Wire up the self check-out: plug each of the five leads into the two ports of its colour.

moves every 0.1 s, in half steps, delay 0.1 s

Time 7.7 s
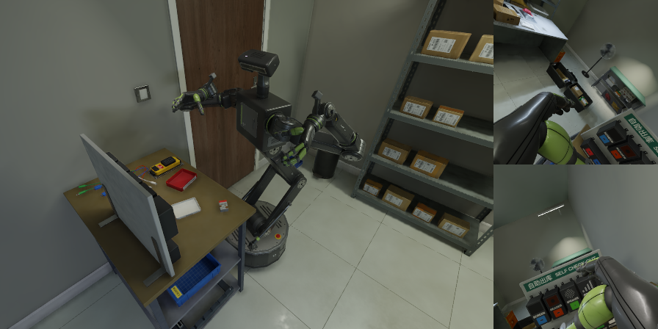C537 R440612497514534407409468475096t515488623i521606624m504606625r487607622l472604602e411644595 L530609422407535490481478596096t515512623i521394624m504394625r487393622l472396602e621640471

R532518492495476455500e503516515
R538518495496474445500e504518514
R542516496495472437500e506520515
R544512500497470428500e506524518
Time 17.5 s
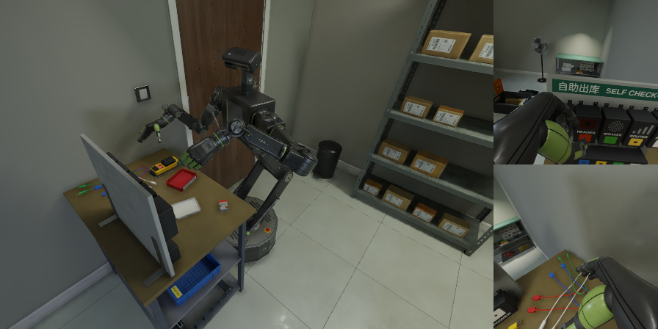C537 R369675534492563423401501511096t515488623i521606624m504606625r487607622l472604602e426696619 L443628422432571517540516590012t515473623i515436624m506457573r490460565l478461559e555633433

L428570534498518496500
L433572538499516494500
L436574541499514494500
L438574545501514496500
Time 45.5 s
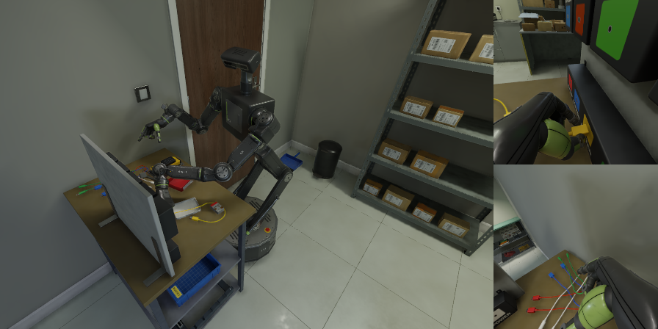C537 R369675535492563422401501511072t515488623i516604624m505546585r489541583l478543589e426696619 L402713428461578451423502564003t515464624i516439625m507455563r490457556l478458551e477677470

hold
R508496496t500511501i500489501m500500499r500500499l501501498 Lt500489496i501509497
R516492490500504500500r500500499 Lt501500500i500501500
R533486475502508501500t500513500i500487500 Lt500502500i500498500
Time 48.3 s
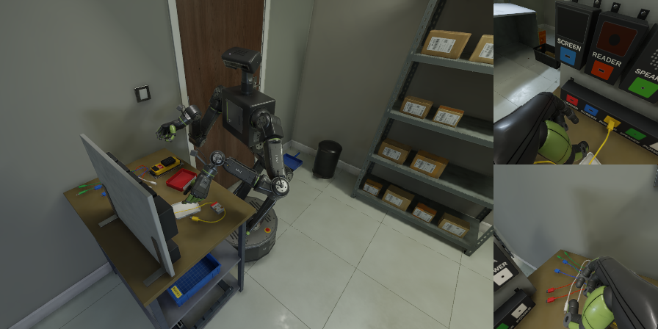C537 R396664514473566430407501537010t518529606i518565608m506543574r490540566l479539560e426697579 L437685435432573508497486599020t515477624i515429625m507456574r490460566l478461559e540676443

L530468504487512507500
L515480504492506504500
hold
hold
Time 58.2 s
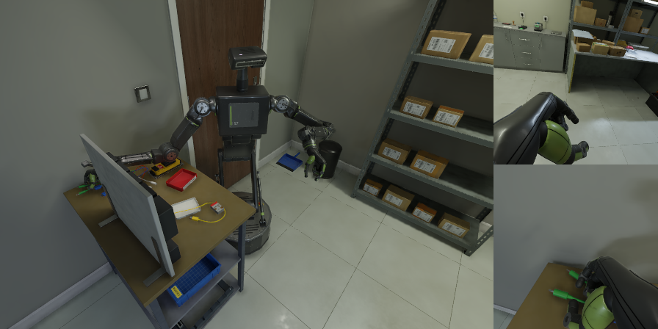C537 R294719484459581459429500571010t518529606i518565608m506543574r490540566l479539560e395689529 L579676464463571440415500552020t515477624i515429625m507456574r490460566l478461559e622668562

hold
hold
R496502499
R488506496499500502500
R478514489497500503500
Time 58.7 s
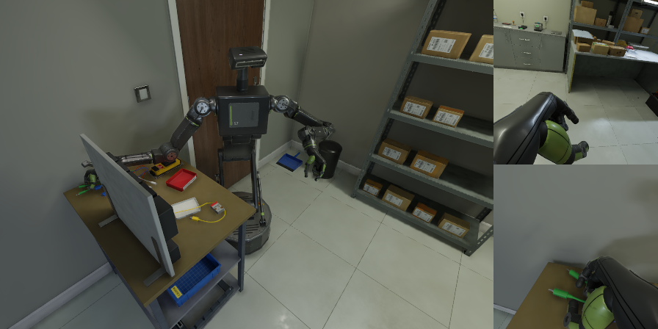C537 R294719484459581459429500571010t518529606i518565608m506543574r490540566l479539560e395689529 L579676464463571440415500552020t515477624i515429625m507456574r490460566l478461559e622668562

R471522484496502502500
R476526488
R485528493499500502500
R495522496
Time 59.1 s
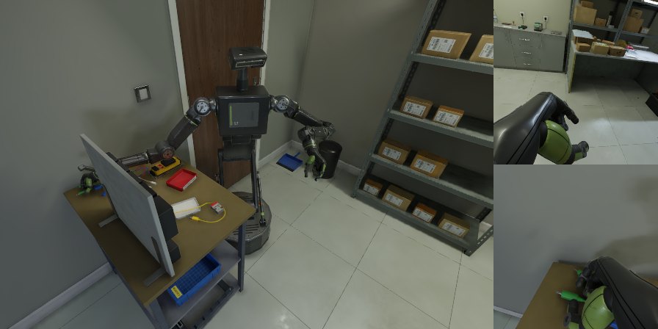C537 R288724481457580458430501571010t518529606i518565608m506543574r490540566l479539560e391684526 L579676464463571440415500552020t515477624i515429625m507456574r490460566l478461559e622668562

R501518498
R504518498
R501508498l500500501
hold
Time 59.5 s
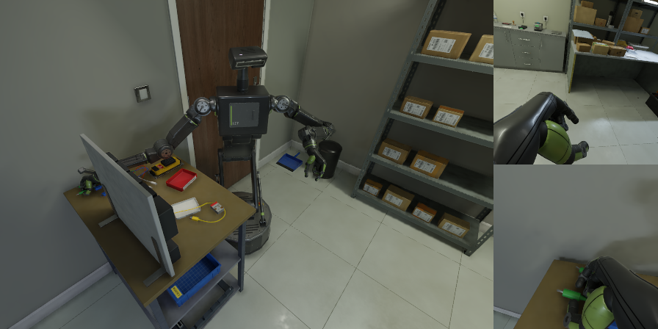C537 R287727481457580458430500571010t518529606i518565608m506543574r490540566l479539559e389682525 L580676464463571440415500552020t515477624i515429625m507456574r490460566l478461559e622668562

Rt500505500i500495500
hold
Ri501495500
Rt500502500i501495500
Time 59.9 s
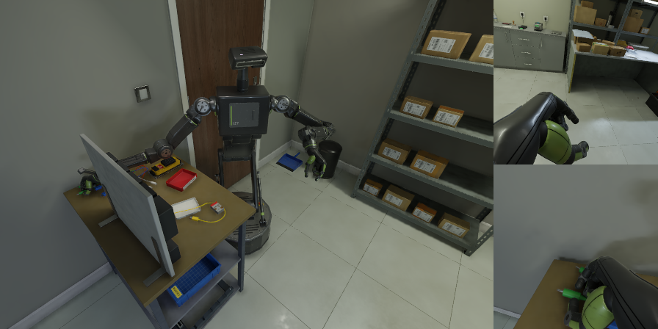C537 R287727481457580458430499571006t518532606i518562608m506543574r490540566l479539559e389682525 L580676464463571440415500552020t515477624i515429625m507456574r490460566l478461559e622668562

Ri501495500
Rt500498500i500495500
Rt500500499i500498498
Rt500504498i500495497m500500498r500500498l500500499
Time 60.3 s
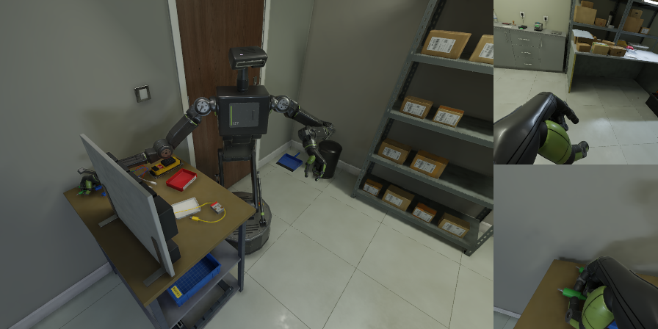C537 R287727481457580458430499571002t518533607i519557609m506543574r490540566l479539560e389682525 L580676464463571440415500552020t515477624i515429625m507456574r490460566l478461559e622668562

Rt500507497i501494496m500500497r500500497l500500497
Rm500500497l501500497
Rm500500497r500500497
Rt500506498i501493497m500500497r500500497l501501497
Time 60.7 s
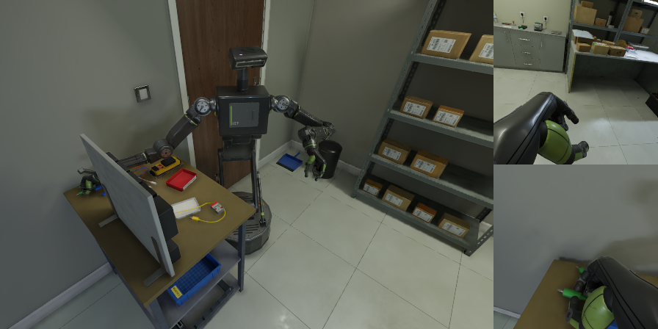C537 R287727481457580458430499571001t518534606i519556608m506543571r490540564l479539557e389682525 L579676464463571440415500552020t515477624i515429625m507456574r490460566l478461559e622668562

R503508500m500500497r500500497
Rm500500497r500500497l500500498
Rm500500497r500500497l500500498
hold
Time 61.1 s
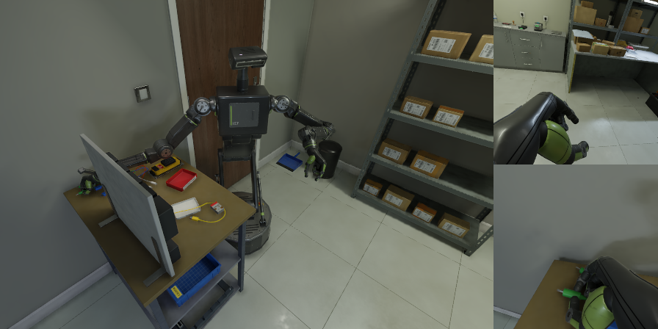C537 R287727481457580458429499571001t518534606i518556608m507544568r490540561l480540554e389682525 L579676464463571440415500552020t515477624i515429625m507456574r490460566l478461559e622668562

Rm500500497r500501497l500501498
hold
hold
Rm500501498r499501499l500501499
hold
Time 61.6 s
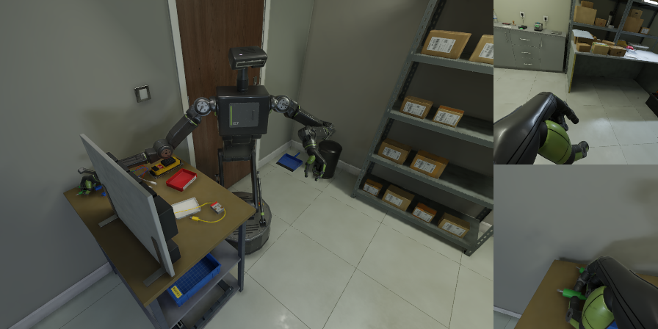C537 R287727481457580458430500571001t518534606i518556608m507544563r490541557l479541551e389682525 L579676464463571440415500552020t515477624i515429625m507456574r490460566l478461559e622668562

hold
R503502500m500501500r500501499
R503496500
R503486500
R503474503t501505498i501494497r500501499
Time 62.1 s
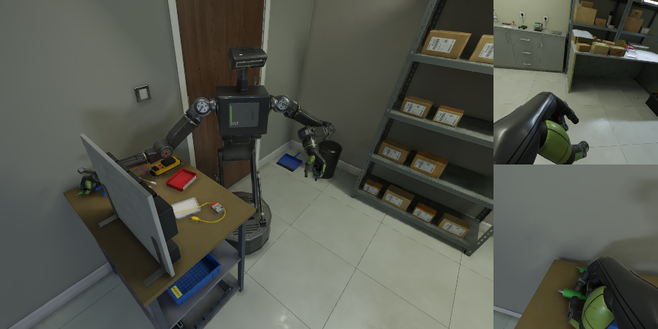C537 R287726480457580458430500571002t517534606i518556608m507545563r490542556l479542551e389682525 L579676464463571440415500552020t515477624i515429625m507456574r490460566l478461559e622668562

R503460503t501503498i501496497r500501500
R503452503t501502499i501497498m500499502r500500501l500500501
R503444505499498502500m500499503r500500502l500499502
R505440507497496503500t500502499r500499502
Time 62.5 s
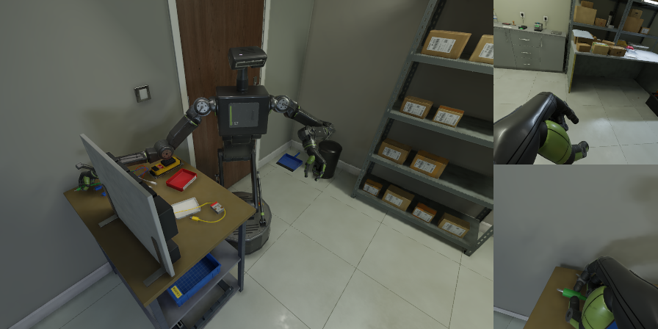C537 R287718481457580457430500571002t518534606i519556608m507545564r490542557l479542552e390683525 L579676464463571440415500552020t515477624i515429625m507456574r490460566l478461559e622668562

R509434508497494503500m500500502
R514426509497492503500
R515420510496492505500e500510518
R516414513496490505500
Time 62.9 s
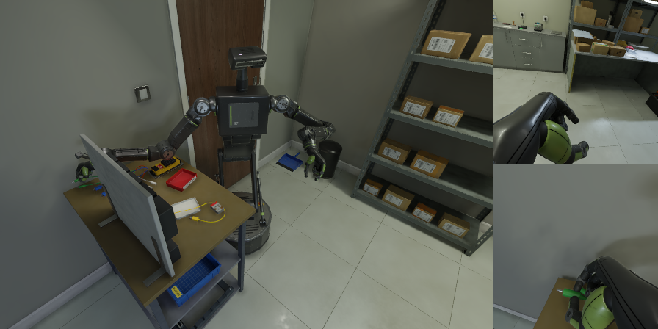C537 R290704482457578454426500568001t518534606i519556608m507544566r490541558l478541553e391686527 L579676464463571440415500552020t515477624i515429625m507456574r490460566l478461559e622668562

R517404514495490503500t500503499i500496498r500500501l500500501
R517400514493488505500t500502499
R521396515492486506500
R526396516492484506500
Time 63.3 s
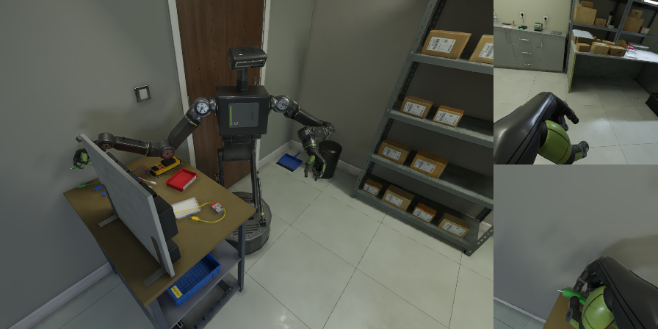C537 R293684484459574447421500561001t518534606i518556608m507544566r490541559l478541554e390686530 L579676464463571440415500552020t515477624i515429625m507456574r490460566l478461559e622668562

R526396519491484505500t500503499e484486510
R528396520491482505500t500502499e478482511
R528394523489480507500e478480505
R531396522489480507500e477476502
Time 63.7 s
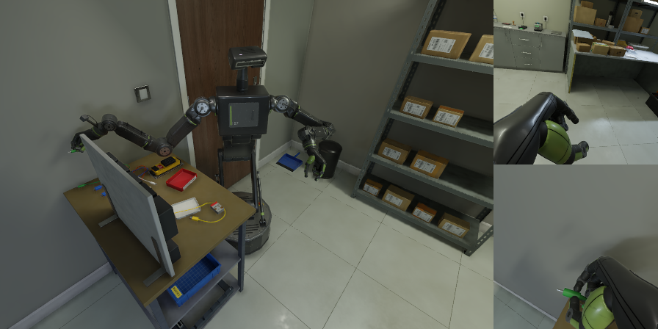C537 R298665487462569439415500553001t518534606i518556608m507544566r490541559l478541554e387683532 L579676464463571440415500552020t515477624i515429625m507456574r490460566l478461559e622668562

R531398522488480506500e474468500
R529396524488480506500e471462497
R529398524486480504500e470456496
R528398523486480504500
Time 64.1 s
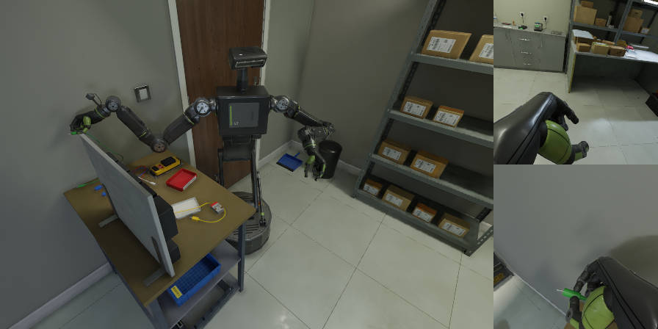C537 R305640492470561427407500538001t518534606i518556608m507544566r490541559l478541554e382677532 L579676464463571440415500552020t515477624i515429625m507456574r490460566l478461559e622668562

R528398523486480504500
R528398526486480504500
R531398525486478504500
R532398524486478504500
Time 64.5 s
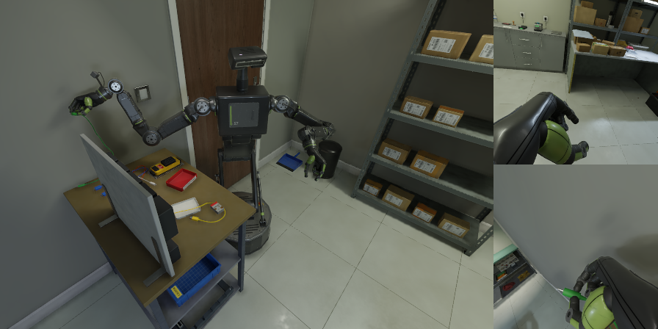C537 R310622496479554418403500526001t518534606i518556608m507544566r490541559l478541554e375666531 L579676464463571440415500552020t515477624i515429625m507456574r490460566l478461559e622668562

R532398521486480501500
R533400519486480501500
R536398516486478501500
R537402515486480501500
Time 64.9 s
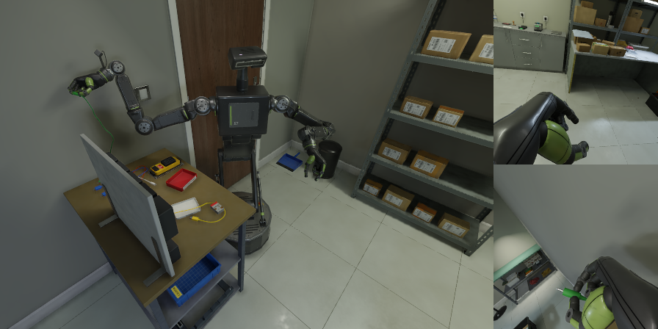C537 R317600500491545411401500510001t518534606i518556608m507544566r490541559l478541554e369651533 L579676464463571440415500552020t515477624i515429625m507456574r490460566l478461559e622668562

R538402513486480501500
R539408509487480500500t500503499
R536416506488482498500t500504498i501495497m500500499r500501499l501500499
R535424505490486500500m500500498r499501498
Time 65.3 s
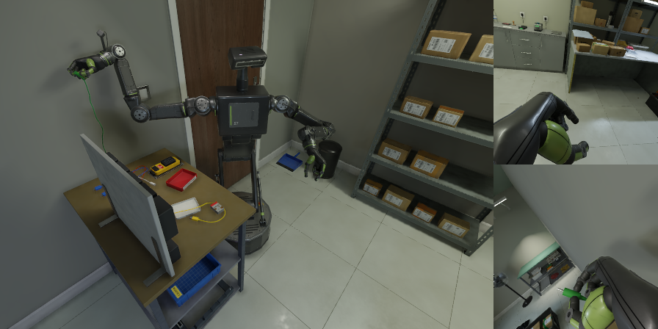C537 R326578503506535407400500494001t517534606i518556608m507544566r490541559l478541554e365636539 L579676464463571440415500552020t515477624i515429625m507456574r490460566l478461559e622668562

R532432502492488501500l500501498
R528440500492488501500
R526446500493488499500t501505498i501494497m500500499r500501498
R525452497494490498500t501506497l500500499
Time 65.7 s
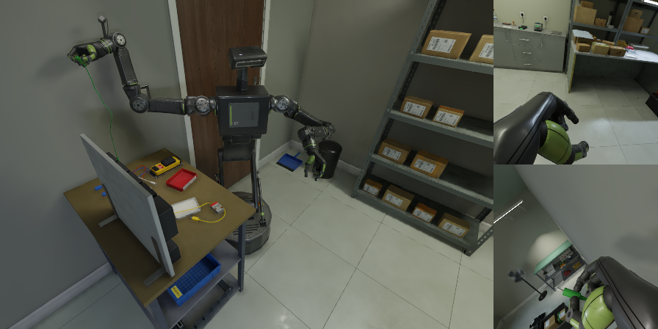C537 R333564503515530406401500484001t517534606i518556608m507544564r490542557l478542552e364625546 L579676464463571440415500552020t515477624i515429625m507456574r490460566l478461559e622668562

R525458497496492499500t500505498m500501499
R524464496496494499500t500503499i501496498
R517472495497496500500t500502499m500500501r500499501l501500501
R511482496497496500500m500499502r500499502l501499502
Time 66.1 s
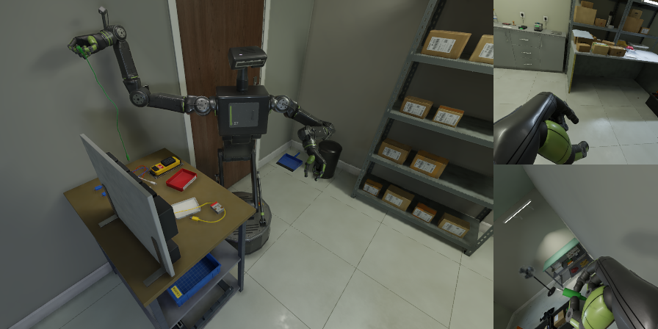C537 R337555503520527406402500479002t517534606i519556609m507545563r490543556l478541551e365618550 L579676464463571440415500552020t515477624i515429625m507456574r490460566l478461559e622668562

Rm500499503
Rr500500502
hold
hold
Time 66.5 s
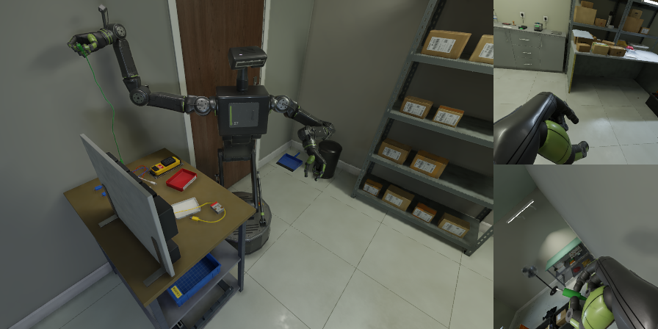C537 R338554502522526406403500477001t517534606i519556609m507544566r490542559l478540553e365617551 L579676464463571440415500552020t515477624i515429625m507456574r490460566l478461559e622668562

R503496500 L503498500
R503486500e499488494 L503488500e500490500
R504472501e501474493 L503474500e500474500
R503460500e500462497 L501462498e500462500
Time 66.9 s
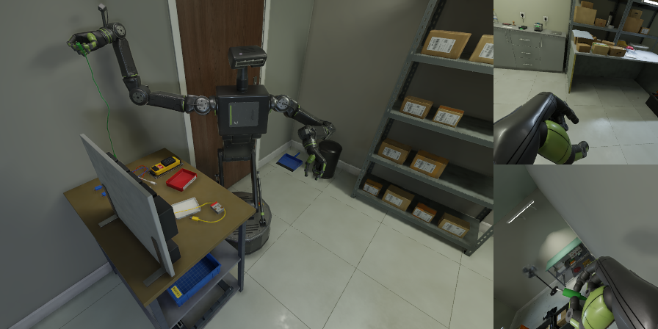C537 R338552503522526406403500477001t517534606i519556609m507544566r490542559l479540553e365616550 L579674464463571440415500552020t515477624i515429625m507456574r490460566l478461559e622667562

R503458500e500460500 L500460500e499458502
R503466500e498468499 L502468501e499466502
R503484500 L502484501e502482501
R503496500 L503498500
